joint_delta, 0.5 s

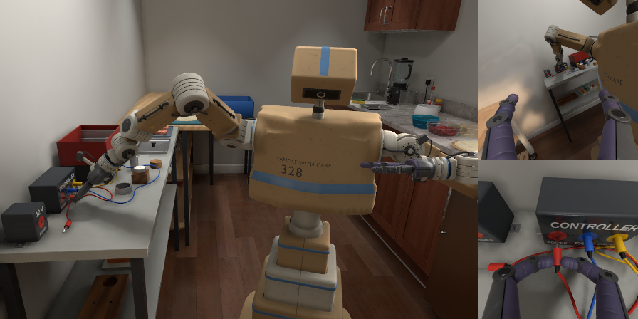R joints 131 8 118 109 19 -9 -52, 338 -710 39, 23 -66 -72, -94 -34 0, 8, tips 0 -14 130, 0 11 131. L joints 15 65 19 144 -37 37 172, 258 151 215, 7 -99 -7, -96 -5 -27, 126, tips 0 75 146, 0 -74 147. Torso joints 379. Base. Camera 1151 4 525, -92 -22 -34, -24 97 3

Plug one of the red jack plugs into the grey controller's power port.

R496511497481503507500492t500515490i500479485 L501500499500500500500500 B500500500
